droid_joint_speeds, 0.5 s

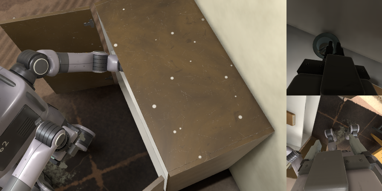R joints 112 -2 -83 87 -68 97 -88, 335 66 856, 0 0 -100, 0 -100 0, 94. L joints 24 41 3 61 1 -59 57, 498 688 563, 35 64 -69, 91 -42 8, 14. Torso joints 129. Camera 698 26 1840, -24 31 -92, 86 50 -5

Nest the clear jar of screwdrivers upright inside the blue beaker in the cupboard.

[0.00, 0.00, 0.00, 0.00, 0.00, 0.00, 0.00, 0.00, -0.58, -0.12, -0.07, 1.00, -0.55, -0.52, 0.45, 0.58, 0.001]
